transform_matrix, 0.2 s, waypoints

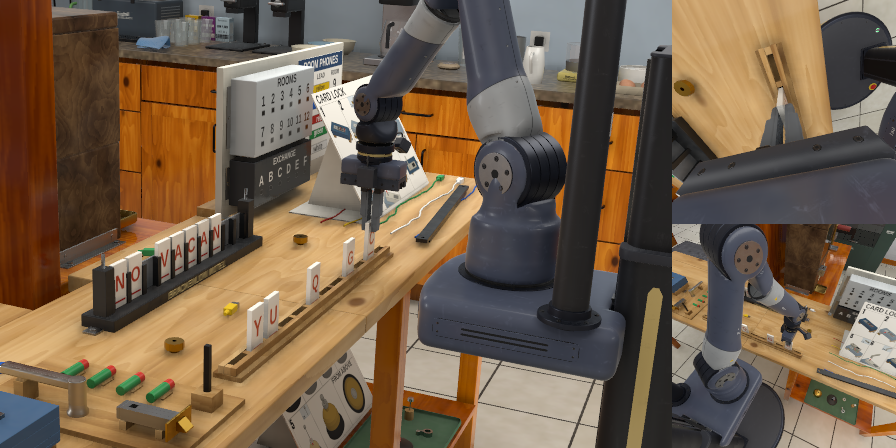R 353 -147 883, 0 0 -100, -100 0 0, 7. Base. Camera -239 1512 1389, 36 -89 -28, -92 -38 5
matrix: 0.003 -1.000 0.002 0.353 -1.000 -0.003 0.003 -0.147 -0.003 -0.002 -1.000 0.883; gripper: 0.007
base: 0.000 0.000 0.000

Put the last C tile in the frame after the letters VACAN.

matrix: 0.003 -1.000 0.001 0.360 -1.000 -0.003 0.003 -0.147 -0.003 -0.001 -1.000 0.918; gripper: 0.000
